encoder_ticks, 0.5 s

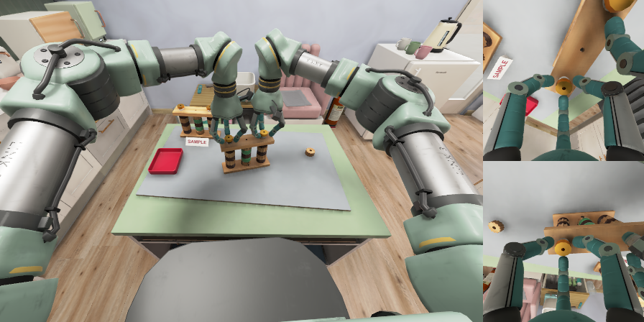R joints 96 19 -84 72 -130 123 124, 587 -109 169, 0 0 -100, 39 92 0, 35, tips 0 -25 146, 22 12 147, -22 13 147. L joints 106 8 -103 70 -104 103 -86, 565 13 168, 0 0 -100, -39 -92 0, 35, tips 0 26 146, 22 -13 147, -22 -13 146. Torso joints 299. Base. Camera 107 -5 534, 69 -4 -73, -6 -100 0
3141,2268,1088,2867,573,3444,3457,35,0,-25,146,22,12,147,-22,13,147,3257,2137,874,2843,869,3224,1068,35,0,26,146,22,-13,147,-22,-13,146,299,0,0,2048

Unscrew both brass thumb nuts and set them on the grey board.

3170,2269,1032,2865,646,3390,3059,8,0,-15,145,12,7,144,-10,6,144,3235,2140,914,2837,818,3262,1478,8,0,16,144,11,-6,142,-12,-7,143,298,0,0,2048
